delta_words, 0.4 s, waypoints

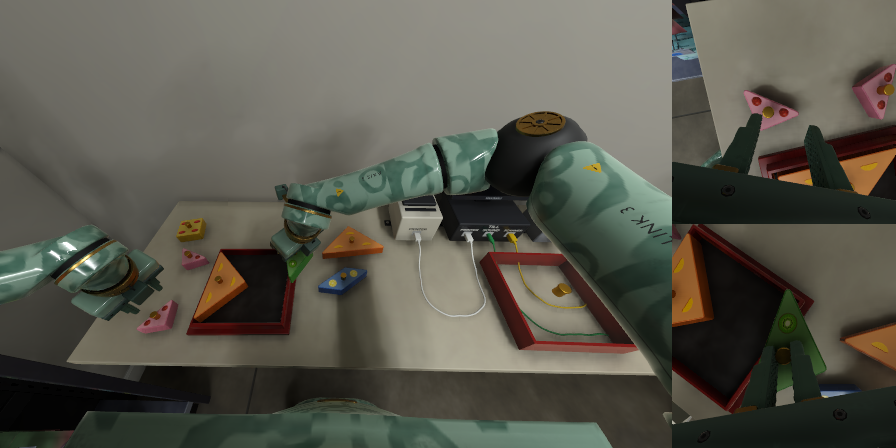R -101 444 311, -28 93 25, 67 0 74, 15. L -408 461 198, -28 95 14, 41 -1 91, 44. Base. Head 1 49. Camera 1427, 0 75 66, 100 0 0

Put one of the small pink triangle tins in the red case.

R left 37 away 21 ccw 18 close 14 L left 14 down 14 near 11 ccw 16 B500500500 E499499
